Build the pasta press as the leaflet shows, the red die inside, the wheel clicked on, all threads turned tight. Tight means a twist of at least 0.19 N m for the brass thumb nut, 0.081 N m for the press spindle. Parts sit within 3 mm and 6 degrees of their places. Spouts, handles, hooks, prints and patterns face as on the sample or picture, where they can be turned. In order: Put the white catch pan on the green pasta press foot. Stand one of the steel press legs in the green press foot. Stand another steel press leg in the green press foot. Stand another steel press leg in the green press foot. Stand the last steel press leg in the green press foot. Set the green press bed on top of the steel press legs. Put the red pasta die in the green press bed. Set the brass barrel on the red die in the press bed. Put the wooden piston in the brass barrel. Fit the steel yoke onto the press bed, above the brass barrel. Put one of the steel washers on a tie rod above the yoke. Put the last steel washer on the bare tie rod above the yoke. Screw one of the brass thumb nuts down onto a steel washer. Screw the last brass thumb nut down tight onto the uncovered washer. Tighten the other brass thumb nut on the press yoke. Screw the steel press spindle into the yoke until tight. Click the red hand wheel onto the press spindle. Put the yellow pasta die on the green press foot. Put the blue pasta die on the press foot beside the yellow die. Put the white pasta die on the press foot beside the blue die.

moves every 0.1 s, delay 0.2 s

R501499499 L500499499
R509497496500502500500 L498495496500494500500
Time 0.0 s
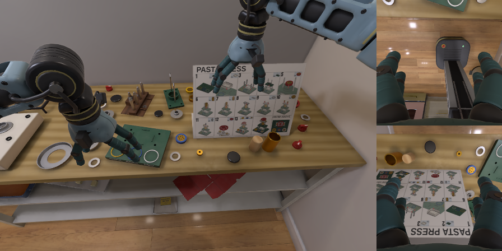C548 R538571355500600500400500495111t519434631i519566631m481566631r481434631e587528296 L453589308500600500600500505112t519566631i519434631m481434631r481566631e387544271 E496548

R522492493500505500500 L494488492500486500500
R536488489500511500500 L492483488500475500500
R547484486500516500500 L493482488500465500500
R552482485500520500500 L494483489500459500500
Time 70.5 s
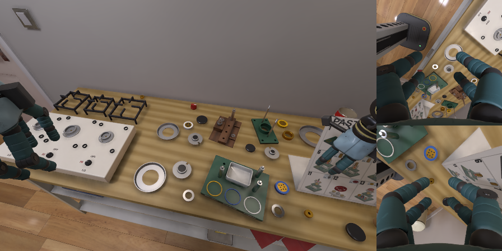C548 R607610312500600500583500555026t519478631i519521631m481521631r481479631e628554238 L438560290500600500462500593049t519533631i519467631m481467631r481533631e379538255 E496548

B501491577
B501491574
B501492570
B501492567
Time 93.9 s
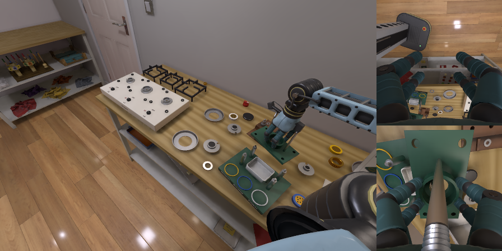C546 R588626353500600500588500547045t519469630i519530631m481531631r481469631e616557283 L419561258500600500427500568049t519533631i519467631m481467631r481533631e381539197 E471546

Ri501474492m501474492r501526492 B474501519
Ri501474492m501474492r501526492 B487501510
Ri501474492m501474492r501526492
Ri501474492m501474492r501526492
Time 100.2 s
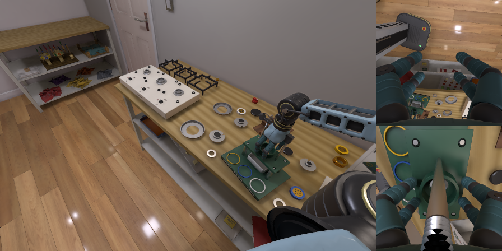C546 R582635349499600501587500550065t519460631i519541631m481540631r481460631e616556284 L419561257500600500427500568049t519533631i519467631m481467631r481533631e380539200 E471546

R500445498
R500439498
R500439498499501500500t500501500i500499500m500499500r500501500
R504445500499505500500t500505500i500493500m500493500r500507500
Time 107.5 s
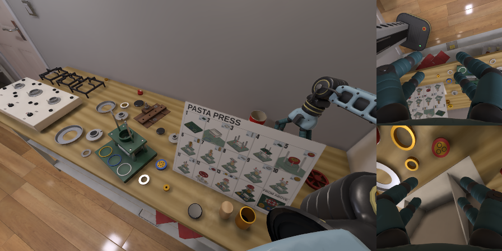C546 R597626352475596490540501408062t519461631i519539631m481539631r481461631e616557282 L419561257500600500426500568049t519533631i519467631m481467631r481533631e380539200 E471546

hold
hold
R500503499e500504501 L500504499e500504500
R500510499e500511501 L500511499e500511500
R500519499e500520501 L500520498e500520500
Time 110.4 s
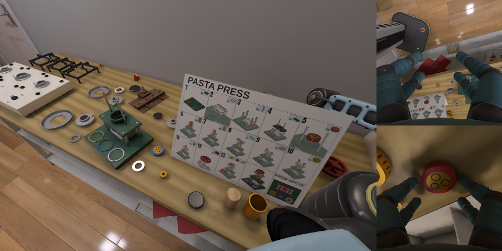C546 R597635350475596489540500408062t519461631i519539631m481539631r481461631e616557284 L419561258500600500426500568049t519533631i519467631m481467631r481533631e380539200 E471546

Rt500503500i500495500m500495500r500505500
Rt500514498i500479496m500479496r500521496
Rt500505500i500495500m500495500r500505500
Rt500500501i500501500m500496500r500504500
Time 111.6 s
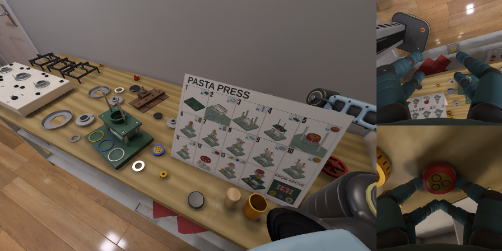C546 R597635351475596489540500408045t518469630i519531631m481507625r481493625e616557284 L419561258500600500427500568049t519533631i519467631m481467631r481533631e380539200 E471546

Rt500504500i500491498m500513504r500487504
R499498499t500503500i500494499m500512503r500488503
R500491499t500506499i500490498m500504501r500496501
R500482499t500511498i500484496m500494498r500506498
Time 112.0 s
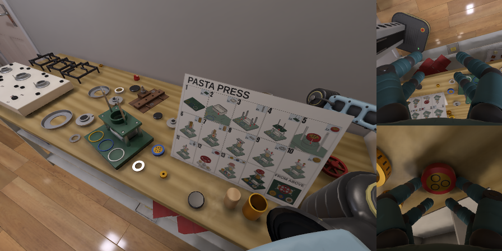C546 R597635351475596489540500408047t518467631i519531631m481521629r481479630e616557284 L419561258500600500426500568049t519533631i519467631m481467631r481533631e380539200 E471546

R500468499500502500500t500517496i500475493m500483494r500517494
R500457498500504500500t500519495i500471490m500481492r500519492
R500446498500505500500t500520496i500470491m500486495r500514495e503502489
R500439498500506500500t500516497i500475493m500498500r500502500
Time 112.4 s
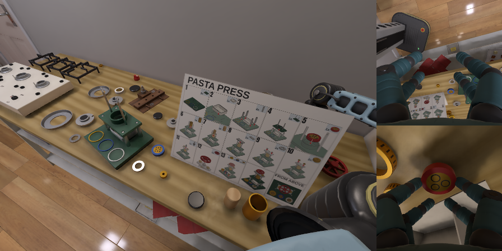C546 R597626351475596490538500408045t518469630i519530631m481509625r481491625e617556281 L419561257500600500426500568049t519533631i519467631m481467631r481533631e380539200 E471546

R500435498500507500500t500512499i500481496m500507504r500493504
R500434498500507500500t500509499i499485497m500510504r500490504
R500434498499507500500t500508499i499488498m500511504r500489504
R500433499499507500500t500506499i499490499m500509503r500491503
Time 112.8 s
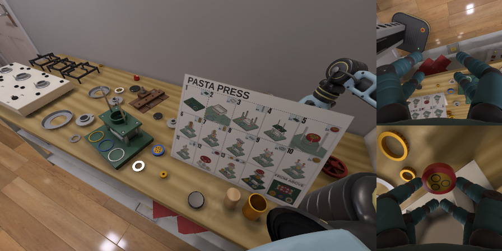C546 R597604350475596493531501405046t518469631i519531631m481512627r481489627e617557278 L419561258500600500427500568049t519533631i519467631m481467631r481533631e380539200 E471546

R499433499499507500500t500505499i499491499m500508502r500492502
R498434498499506500500i499492499
R494436496499506501500t500506499i499490498m500502500r500498500e495484514 Le500500500
R487439495500506501500t500509499i499485497m500496499r500504499e495474509
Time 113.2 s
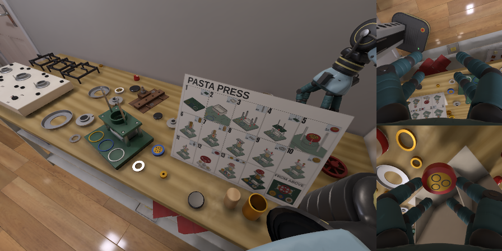C546 R597582350474596494523500403047t518468631i519532631m481521630r481479630e617555282 L419561258500600500427500568049t519533631i519467631m481467631r481533631e380539200 E471546

R473446492500507500500t500513498i499479495m500490497r500510497e496471505
R459455489500507500500t500514497i499477494m500489496r500511496e496475504
R447470486499507500500t500512497i499480495m500494498r500506498e497481501
R440482485499506501500t500509499i499485497m500502501r500498501e497480499
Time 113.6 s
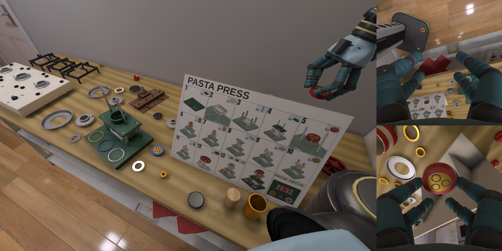C546 R590562349474597497514501401045t518469631i519531631m481514628r481486628e615546284 L419561258500600500426500568049t519533631i519467631m481467631r481533631e380539200 E471546

R437492484499506501500t500507499i499487498m500507503r500493503e497480498
R435497483500507502500t500505499i499489498m500509502r500492502e496479498
R434499483500507502500i499491499m500508502r500493502e494483505
R434500482500507502500t500505500i499492499r500494501e493492513
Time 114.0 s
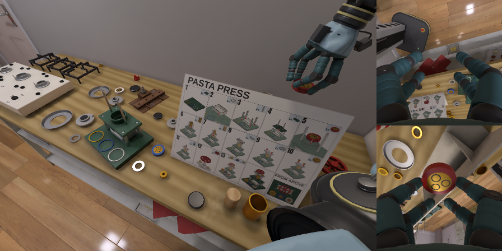C546 R569558344475597499507500400046t518469631i519531631m481518629r481482629e614539284 L419561258500600500426500568049t519533631i519467631m481467631r481533631e380539200 E471546

R435503483499507502500t500507499i499488498m500499500r500499500e491496520
R437508484499507502500t500511498i499482496m500493498r500507498e489491519
R441519485499507502500t500513497i499479495m500490497r500510497
R448532486500507502500t500512498i498481496m500493498r500508498e491495514
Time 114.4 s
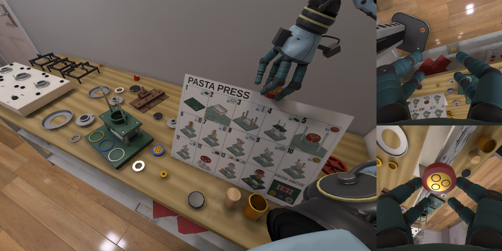C546 R547559339474597501498500400046t518469631i519531632m481520630r481480630e611536289 L419561258500600500426500568049t519533631i519467631m481467631r481533631e380539200 E471546

R461545489500506502500t500509499i498484497m500499500r500501500e496511514
R475552493500506502500t500507499i498487497m500505501r500495501
R487540496t500506499i498489498m500507502r500493502
R495522497t500505499i498491498m500507502r500493502
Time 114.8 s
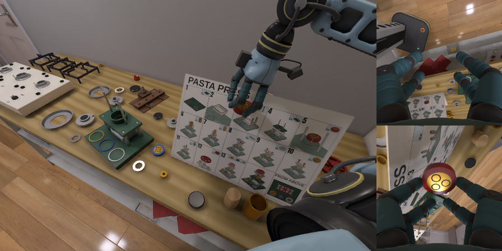C546 R533572335474597503491500400046t518469631i519531632m481515628r481485628e610536294 L419561257500600500427500568049t519533631i519467631m481467631r481533631e380539200 E471546

Ri498492498m500506501r500494501
R500501498t500507499i498489498m500501500r500499500
Rt500510499i498484497m500495499r500505499
Rt500514498i498478495m500488497r500511497
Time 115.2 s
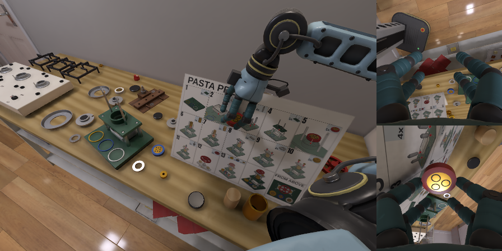C546 R531578335473596503489500401046t518468631i519531631m481522630r481478630e610538294 L419561257500600500426500568049t519533631i519467631m481467631r481533631e380539200 E471546

Rt500514497i498477494m500489496r500511496 B501503498
Rt500511498i498481496m500496499r500504499 B503509494
Rt500509498i498485497m500504501r500496501 B506517488
Rt500507499i498488498m500508503r500492503 B509525483
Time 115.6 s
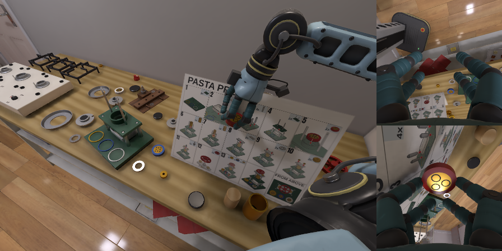C546 R531578335473596503489500401045t518469631i519531631m481512627r481488627e609538294 L418561257500600500426500568049t519533631i519467631m481467631r481533631e379539200 E471546

Rt500505499i498490498m500509502r500491502 B512532478
Ri498491499m500507502r500493502 B515538474
Rt500504499i498492499m500505501r500495501 B517543469
Rt500507499i498488498m500499500r500501500 B519549465
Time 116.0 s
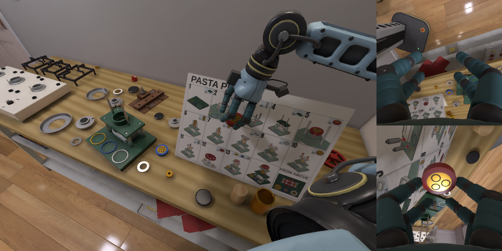C546 R531578335473596503489500401046t518468631i519531631m481520630r481480630e609539294 L418561257500600500426500568049t519533631i519467631m481467631r481533631e380539200 E471546

Rt500511498i498482496m500493498r500507498 B521554462
Rt500514497i498478494m500488496r500512496 B524558459
Ri498479495m500491497r500509497 B525562457
Rt500511498i498483496m500498500r500502500 B526565455
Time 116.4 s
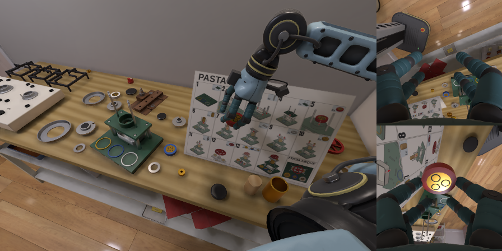C546 R531578335473596503489500401045t518469631i519531631m481516628r481484628e609539294 L418561258500600500426500568049t519533631i519467631m481467631r481533631e379539200 E471546

Rt500508499i498486497m500505502r500495502 B527567453
Rt500507499i498489498m500508502r500492502 B528568452
Rt500506499i498491498m500508502r500492502 B528568451
Rt500505500i498492499m500507502r500493502 B528568452
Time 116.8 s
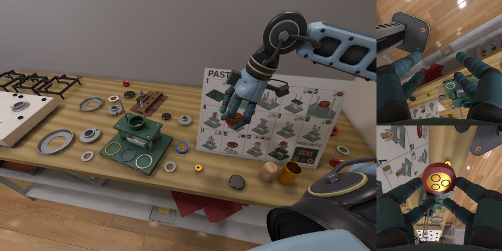C546 R531578335473596503489500401046t518469631i519531631m481516629r481484629e610539294 L419561258500600500426500568049t519533631i519467631m481467631r481533631e380539201 E471546

Rt500506499i498489498m500502501r500498501 B528567452
Rt500509498i498484497m500496499r500504499 B527565454
Rt500511498i498482496m500492498r500508498 B525562456
Ri498483496m500494498r500506498 B523559459
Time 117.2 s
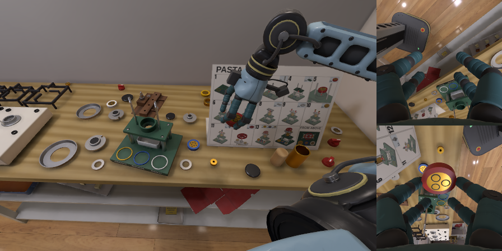C546 R531578335473596503489500401046t518469631i519531631m481520630r481479630e610539294 L419561258500600500427500568049t519533631i519467631m481467631r481533631e380539201 E471546

Rt500509498i498485497m500498499r500502499 B522555461
Rt500507499i497488498m500503501r500497501 B520551464
Rt500506499i497490498m500506501r500494501 B518545468
Rt500505500i497491499m500507502r500494502 B515539473
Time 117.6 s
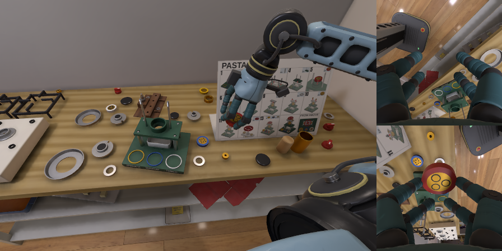C546 R531578335473596503489500401046t518469631i519531631m481516629r481484629e610538294 L419561258500600500426500568049t519533631i519467631m481467631r481533631e381539200 E471546

Ri498491498 B513533477
Rt500508499i498487498m500499500r500501500 B510526482
Rt500511498i497483496m500494498r500506498 B507519487
Ri497483497 B504511492
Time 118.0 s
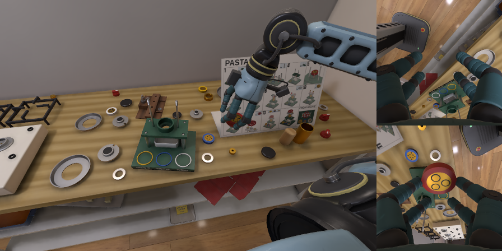C546 R531578335473596503489500401046t518468631i519531631m481522630r481479630e611538294 L419561257500600500426500568049t519533631i519467631m481467631r481533631e381539200 E471546

Rt500510498i497485497m500497499r500503499
Rt500508499i497487498m500501501r500498501
Rt500506499i497489498m500504501r500495501
Rt500505499i497491498m500505501r500494501
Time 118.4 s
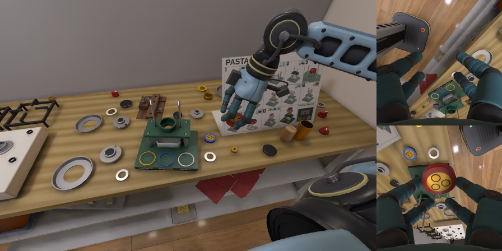C546 R531578335473596503489500401046t518469631i519531631m481517629r481484629e610538294 L419561257500600500427500568049t519533631i519467631m481467631r481533631e380539200 E471546

Ri498492499m500505501r500495501
Rt500506499i498490498m500502500r500498500
Rt500510498i498485497m500496499r500505499
Rt500513497i498479495m500489497r500511497
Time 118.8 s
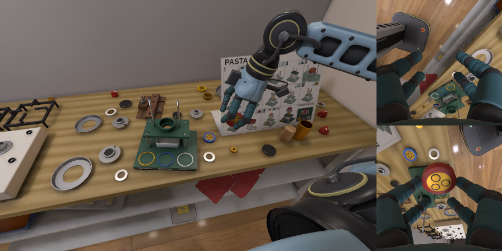C546 R531578335473596503489500401046t518468631i519531631m481522630r481478630e610538294 L419561257500600500427500568049t519533631i519467631m481467631r481533631e380539200 E471546

Rt500514497i498477494m500489497r500511497
Rt500512498i498479495m500494498r500506498
Rt500510499i498483497m500502501r500498501
Rt500507499i498487497m500507502r500493502
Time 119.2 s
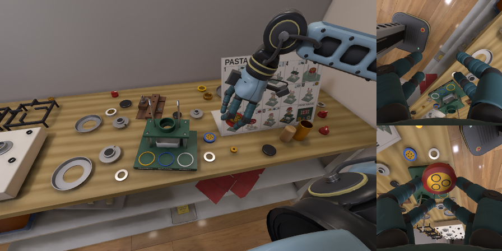C546 R531578335473596503489500401045t518469631i519531631m481512627r481488627e610538294 L419561257500600500426500568049t519533631i519467631m481467631r481533631e380539200 E471546

Rt500506499i498489498m500508502r500492502
R495492498500501500500t500505499i497491498m500508502r500492502
R486481497500502500500i498492499e490483508
R469477496500505500500t500507499i498489498m500501500r500499500
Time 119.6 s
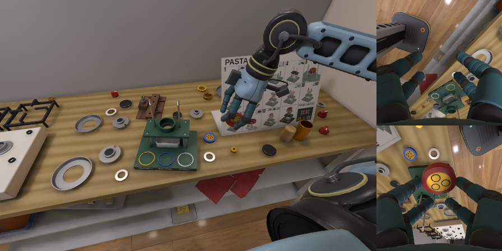C546 R531577335473596503489500401046t518468631i519531631m481519629r481481629e610539294 L419561257500600500427500568049t519533631i519467631m481467631r481533631e380539200 E471546

R451480495500507500500t500511498i498483496m500494498r500506498
R437488495500508500500t500513498i498479495m500489497r500511497
R431494498500508501500t500513497i498479494
R432498507500508502500t500512498i498481496m500496499r500504499
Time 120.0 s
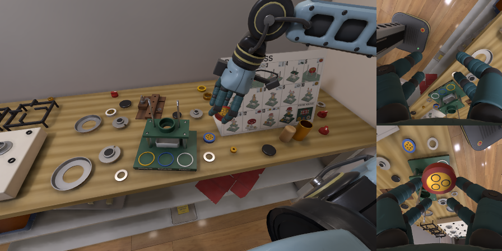C546 R517571334475597505481500402045t518469631i519531631m481516628r481484628e599519297 L419561257500600500426500568049t519533631i519467631m481467631r481533631e380539200 E471546

R436499519500509502500t500509498i498485497m500503501r500497501e439474525
R443500532500509502500t500507499i497488498m500507502r500493502e444494533
R451501543500509502500t500506499i497490498m500509502r500491502e451511538
R459510548500509502500t500505500i498491499m500508502r500492502e457523539
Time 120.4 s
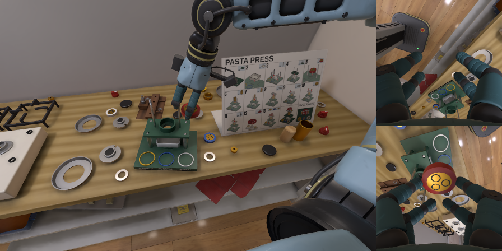C546 R495570340475597507472500404046t518469631i519531631m481515628r481485628e578507305 L419561257500600500426500568049t519533631i519467631m481467631r481533631e380539200 E471546

R466523548500510502500i498492499e463531538
R474538540501510501500t500507499i498487498m500499500r500501500e470532531
R482550529501509501500t500511498i498482496m500493498r500507498e476527523
R490552518501508501500i498482496m500492498r500508498e483520515
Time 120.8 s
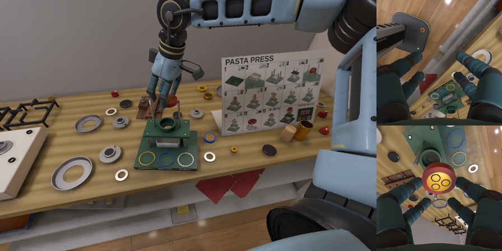C546 R481577355476597509462498408046t518468631i519531632m481522630r481478630e564516318 L419561257500600500426500568049t519533631i519467631m481467631r481533631e380539200 E471546

R496548509501506501500i498483496m500495499r500505499e489515510
R500534504501505501500t500509498i498486497m500501500r500499500
R501519501t500507499i498489498m500506502r500495502
R501507500501501500500t500506499i497491498m500508502r500493502
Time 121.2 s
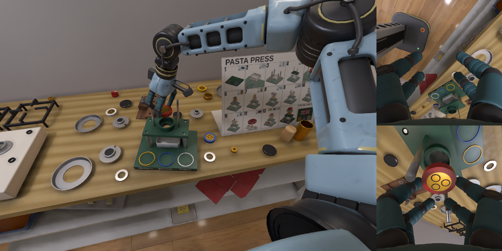C546 R478593360476596511455499411046t518469631i519531632m481515628r481485628e559522322 L419561257500600500426500568049t519533631i519467631m481467631r481533631e380539200 E471546

R501501500t500505500i498492499m500507502r500494502
Rt500504499i498492499r500495501
Rt500506499i498490498m499500500r500499500
Rt500508499i498487498m500495499r500504499
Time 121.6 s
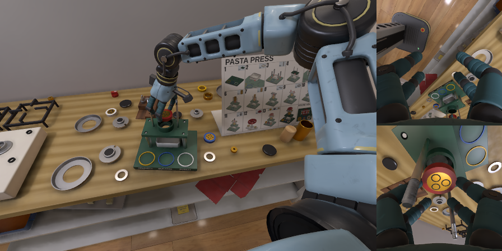C546 R479595361476596512454499411047t518468631i519532632m481522630r481478630e559522322 L419561257500600500426500568049t519533631i519467631m481467631r481533631e380539200 E471546

Rt500510498i498483496m500492497r500508497
R501499500t500511498i498482496m500493498r500508498
Rt500509498i498484497m500498500r500503499
Rt500508499i498487498m500504502r500498501
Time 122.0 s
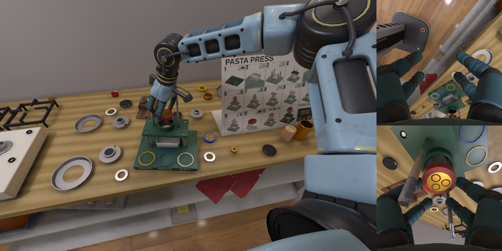C546 R479595361476596512454499411045t518469631i519531631m481516628r481484629e559522322 L419561257500600500426500568049t519533631i519467631m481467631r481533631e380539200 E471546

Rt500506499i498490498m500507502r500494501
Rt500505499i498491498m500507501r500494501
Rt500504500i498492499r500494502
Rt500505499i498490498m499501500r500498501
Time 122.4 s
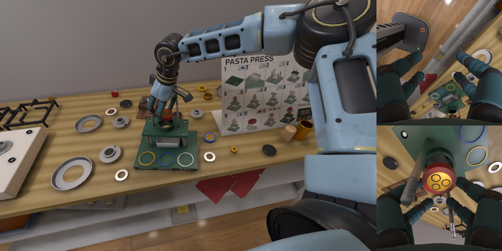C546 R479595361476596512454499411046t518469631i519532631m481521630r481480629e559522322 L419561257500600500427500568049t519533631i519467631m481467631r481533631e380539200 E471546

Rt500509498i498485497m499494498r500504499
R500501499t500512498i498480496m499488497r500510497
R500508501497503501500i498480495m499490497
R499518502493506502500t500511498i498483496m499498500r500504499
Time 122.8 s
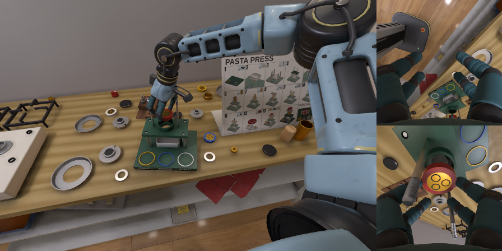C546 R479595361476596512454499411045t518469631i519531631m481517629r481482629e559522322 L419561257500600500426500568049t519533631i519467631m481467631r481533631e380539200 E471546

R499520503490507504500t500509498i498486497m499507502r500497501
R500516503489504505500t500507499i498489498m499511503r500494502
R501509502491502504500t500506499i498491498m499510503r500493502
R502506501t500505499i498492498m499506501r500494501
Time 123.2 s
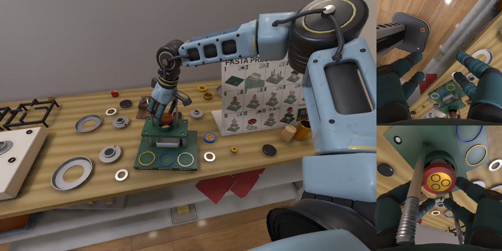C546 R478601362473596504449489415046t518469631i519531631m481518629r481483629e558526324 L419561257500600500426500568049t519533631i519467631m481467631r481533631e380539200 E471546

Rt500506499i498490498m499501500r500497500
R501504500t500507499i498486498m499498500r500502500
Rt500510498i498482496m499495499r500507498
R501504501t500512498i498480496m499494499r500509498
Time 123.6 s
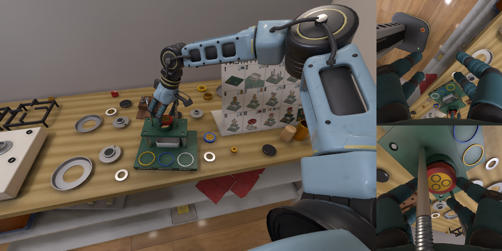C546 R478602362471596500448484416046t518469631i519532631m481519629r481479630e558529326 L419561257500600500426500568049t519533631i519467631m481467631r481533631e380539200 E471546

R500503500504500499500t500510499i498483497m499499500r500504499
R500502498508500497500t500508499i498486498m499505502r500498501
R499502496510499496500t500506499i498488498m499509502r500494501
R499502496511500495500t500505499i498490498m499509502r500493501
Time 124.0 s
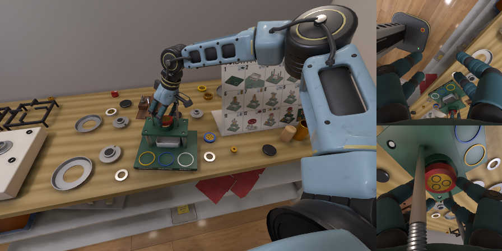C546 R478603362472596503448488415046t518470631i519532632m481515629r481485629e558528325 L419561257500600500426500568049t519533631i519467631m481467631r481533631e380539200 E471546

R499502497t500503499i498490498m499510502r500494501
R500502498505500498500t501502500i499491499r500495501
Rt501503500i498489498m499508502r500498501
R501501499t500505500i498486498m499504502r500502500
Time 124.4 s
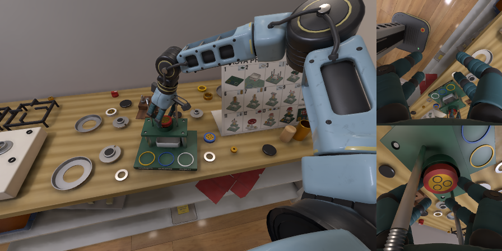C546 R478603362476596512448498415047t518470631i519534632m481517629r481478630e556524324 L419561257500600500427500568049t519533631i519467631m481467631r481533631e380539200 E471546

Rt500506499i498484497m499502501r500505499
Rt500505499i498485497m499503501r500504499
Rt500503499i498488498m499507501r500499500
R500495499500499499500i499490499m499508502r500496501
